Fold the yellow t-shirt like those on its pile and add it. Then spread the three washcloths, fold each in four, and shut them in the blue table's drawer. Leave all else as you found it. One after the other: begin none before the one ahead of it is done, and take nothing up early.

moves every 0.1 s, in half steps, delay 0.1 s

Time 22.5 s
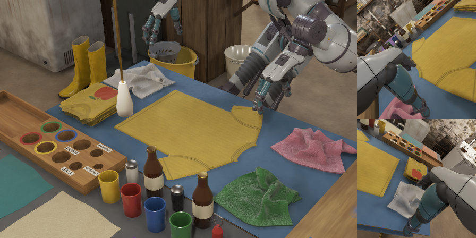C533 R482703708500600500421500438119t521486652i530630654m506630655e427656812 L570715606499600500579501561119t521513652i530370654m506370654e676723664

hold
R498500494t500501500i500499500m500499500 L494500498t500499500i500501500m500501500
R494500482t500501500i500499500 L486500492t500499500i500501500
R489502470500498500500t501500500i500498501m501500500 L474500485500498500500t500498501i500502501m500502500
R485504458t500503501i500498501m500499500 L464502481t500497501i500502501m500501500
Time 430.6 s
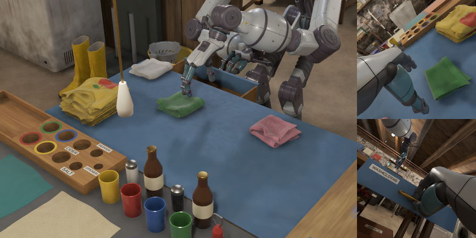C533 R548768746443550435466413463006t522547652i530573654m505574654e520776886 L512719641500600500571500570110t521507653i530377655m506377654e629710695

R516500514
R516500512
R516500512
R516500512
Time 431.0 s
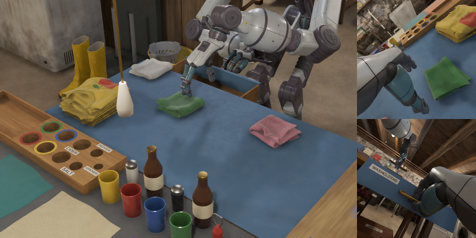C533 R549768748443550435466413463006t522547652i530573654m505574654e521777888 L512719641500600500571500570110t521507653i530377655m506377654e629710695

R516500514
R516500514
R516500512
R514500512
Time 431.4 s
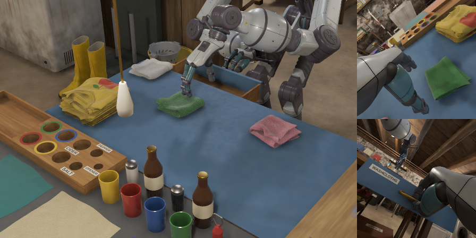C533 R551768750443550435466413463006t522547652i530573654m505574654e522777889 L512719641500600500571500570110t521507653i530377655m506377654e629710695

R516500512
R516500512
R516500512
R516500514
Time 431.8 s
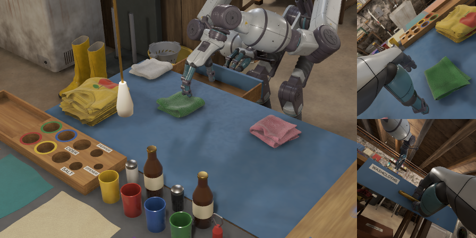C533 R552768752443550435466413463006t522547652i530573654m505574654e523777890 L512719641500600500571500570110t521507653i530377655m506377654e629710695

R516500514
R516500512
R516500512
R516500512
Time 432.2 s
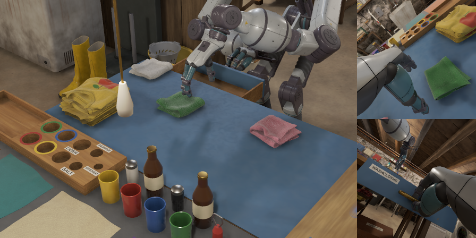C533 R554768754443550435466413463006t522547652i530573654m505574654e524778891 L512719641500600500571500570110t521507653i530377655m506377654e629710695

R516500512
R516500512
R516500514
R516500514
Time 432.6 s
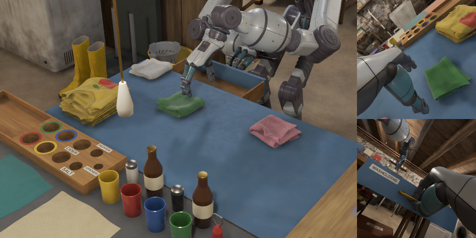C533 R556768756443550435466413463006t522547652i530573654m505574654e525778893 L512719641500600500571500570110t521507653i530377655m506377654e629710695

R516500512
R516500512
R516500512
R516500512
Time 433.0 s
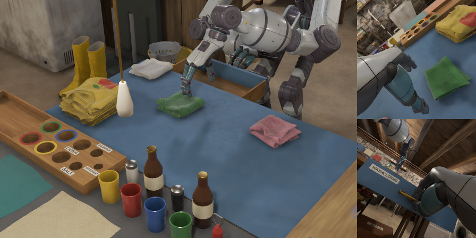C533 R557768758443550435466413463006t522547652i530573654m505574654e526778894 L512719641500600500571500570110t521507653i530377655m506377654e629710695

R516500512
R516500514
R516502514
R516502512502500502500
